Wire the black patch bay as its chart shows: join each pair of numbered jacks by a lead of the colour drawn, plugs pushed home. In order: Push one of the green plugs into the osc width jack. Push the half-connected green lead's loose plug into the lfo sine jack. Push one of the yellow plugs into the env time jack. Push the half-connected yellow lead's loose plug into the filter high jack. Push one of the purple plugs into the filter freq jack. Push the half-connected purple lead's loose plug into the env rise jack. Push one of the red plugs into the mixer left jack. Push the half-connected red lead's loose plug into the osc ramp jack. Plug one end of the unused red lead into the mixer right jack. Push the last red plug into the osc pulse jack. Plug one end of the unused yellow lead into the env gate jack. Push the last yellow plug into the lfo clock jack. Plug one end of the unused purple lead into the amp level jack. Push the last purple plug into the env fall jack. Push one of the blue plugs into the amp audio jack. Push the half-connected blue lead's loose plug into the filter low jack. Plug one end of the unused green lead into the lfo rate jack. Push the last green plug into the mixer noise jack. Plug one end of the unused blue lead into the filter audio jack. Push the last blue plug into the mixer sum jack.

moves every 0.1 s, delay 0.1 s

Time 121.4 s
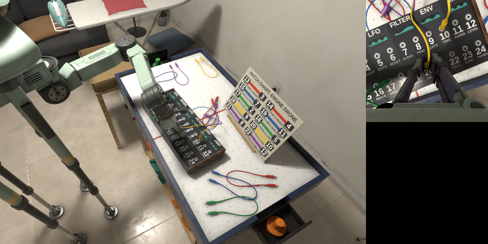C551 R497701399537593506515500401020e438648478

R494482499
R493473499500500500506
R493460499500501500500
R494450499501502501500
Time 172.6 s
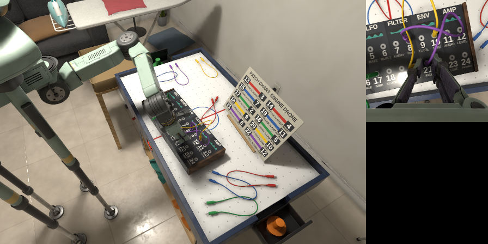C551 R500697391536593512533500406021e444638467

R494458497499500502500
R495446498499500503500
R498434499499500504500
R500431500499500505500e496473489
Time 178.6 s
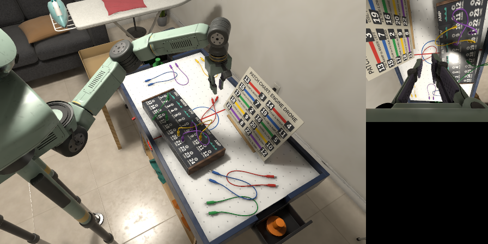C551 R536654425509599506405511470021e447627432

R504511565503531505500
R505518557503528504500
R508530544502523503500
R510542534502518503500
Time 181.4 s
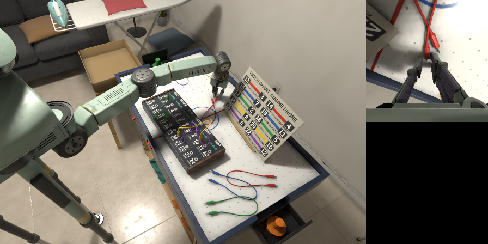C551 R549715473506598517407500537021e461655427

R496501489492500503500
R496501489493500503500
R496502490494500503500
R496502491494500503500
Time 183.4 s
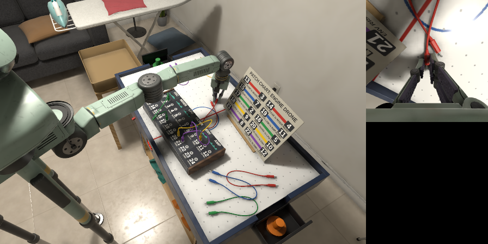C551 R548716467500600504406499533011e469655420

R505499508506501498512
R503499506
hold
hold
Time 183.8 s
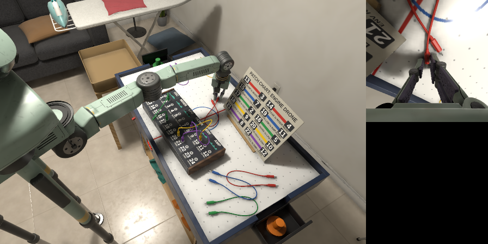C551 R549715470503599510406499533019e467655422

R500500499
R499501496498500500500
R497501492496500501500
R496501490494500502500
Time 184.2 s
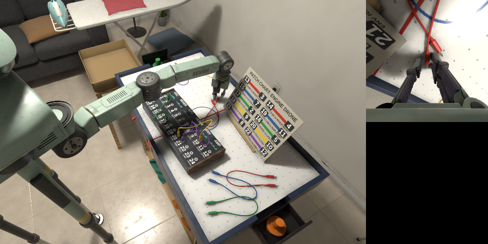C551 R549715469503600508406500533023e467655422

R497501490494500502500
R498502494496500502500
R499501497498500501500
hold
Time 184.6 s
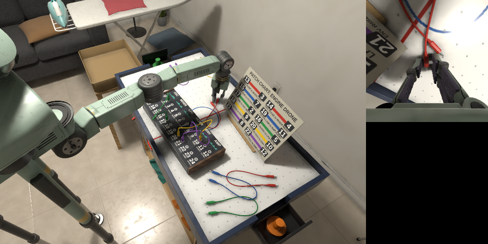C551 R548716465500600501406499533023e469655420

hold
hold
hold
R500500501
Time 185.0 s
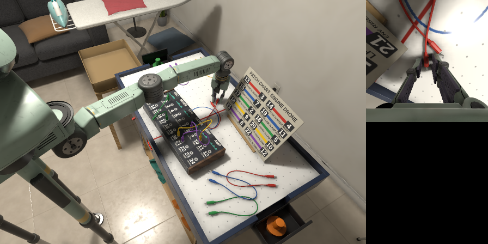C551 R548716465500600501406500533023e469655419

hold
R500500501
hold
hold
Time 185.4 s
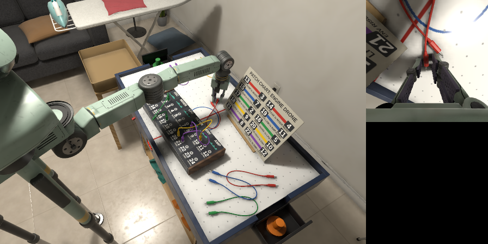C551 R548716466500600501406500533023e470655419

hold
R500500500500500500484
hold
hold
hold
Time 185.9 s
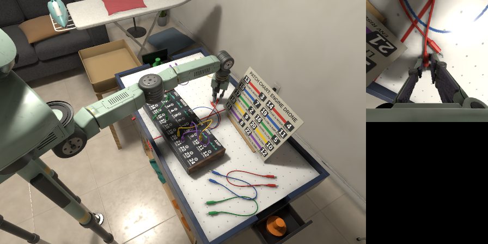C551 R548716466500600501406500533013e470655419

hold
hold
hold
hold
R500497500
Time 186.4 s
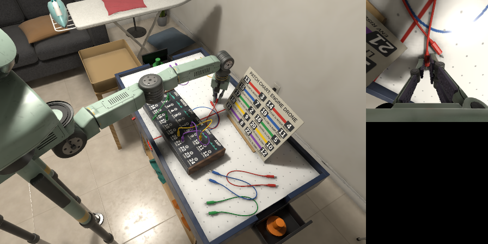C551 R548716466500600501406500533011e470655419

R500492499
R499483499500499500500
R496475499500498500500
R489469501500493500500
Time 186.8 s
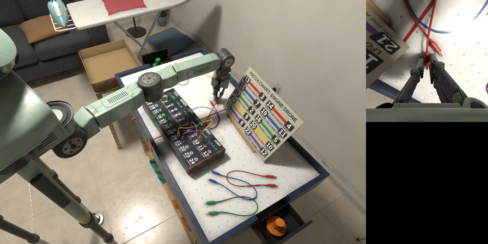C551 R548713465500600501406500533011e469654419

R478469505500487500500
R472475507499484500500
R473484508499484500500
R476490507499485500500
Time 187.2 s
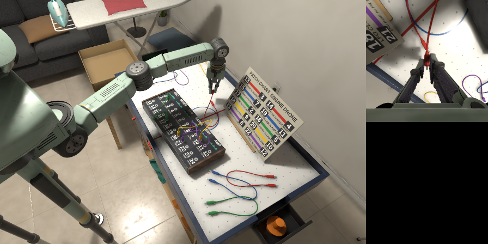C551 R539700467500600502401500515011e457649430

R478492508499486500500e476502515
R479495508499487500500
R480502510499487500500
R483506510499487500500
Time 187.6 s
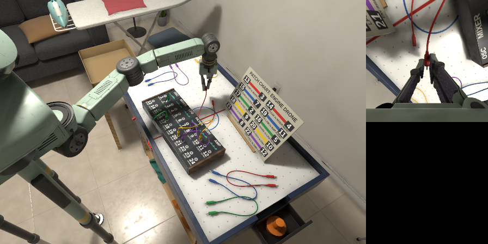C551 R530697471500600501400500495011e447649437

R483508510499487500500
R484510510500488500500
R485512511500489500500
R486514511500489501500
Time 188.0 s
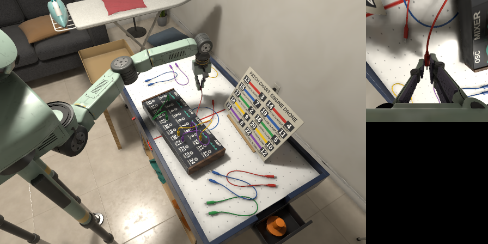C551 R523701475501600501403501478011e440651441

R486514511500488501500
R488516509500490500500
R489519508500491500500
R493521506500494500500
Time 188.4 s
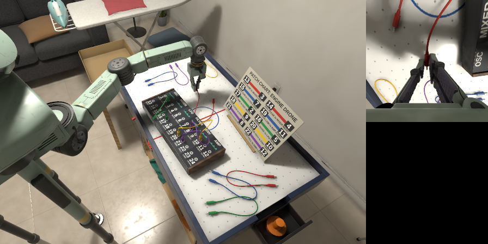C551 R518706478500600500407500464011e435654443

R497520503500497500500
R499516501
R500510500
R500506500
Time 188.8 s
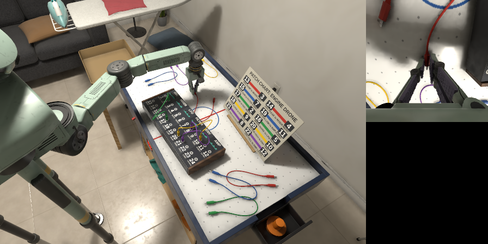C551 R516715480500600500409500459011e433658444

hold
hold
hold
R500500500500500500515
hold
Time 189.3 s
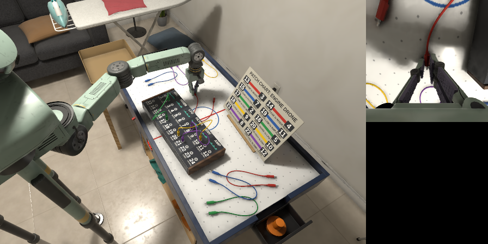C551 R516716480500600500409500459011e433659444

hold
hold
hold
hold
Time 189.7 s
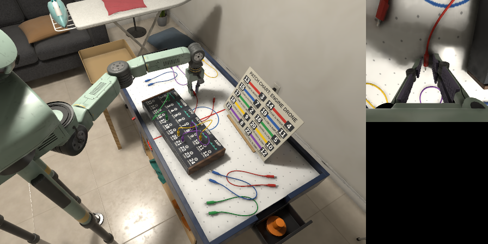C551 R516716480500600500409500459026e433659444

R501495498
R502485496
R503476494
R504472492
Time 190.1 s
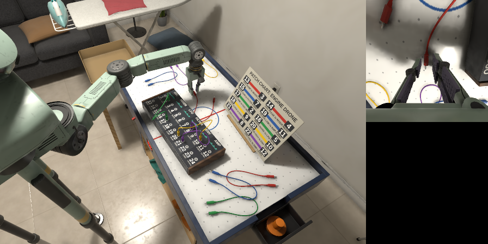C551 R516712479500600500409500459026e433657444

R503477493
R501488496
hold
hold
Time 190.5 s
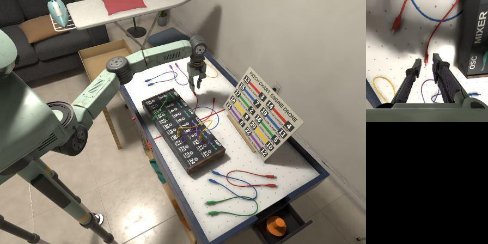C551 R517704477500600501409500459026e434653444

R501508500499502500500
R501516500499504500500
R501524500500504500500
R501525500500503500500
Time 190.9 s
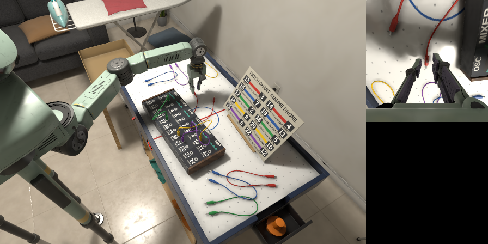C551 R518708477500600500407500462026e434654444

R501521499500502500500
R501514500
R500508500
hold
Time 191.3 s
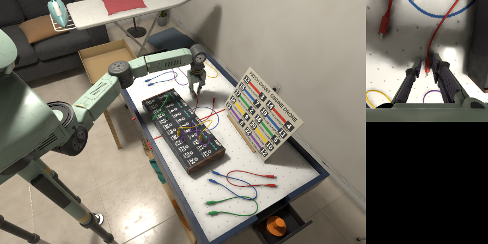C551 R518716477500600500407500464026e434658444

hold
R500501500500500500490
R500501500500500500490
R500501500500500500490
R500501500500500500485
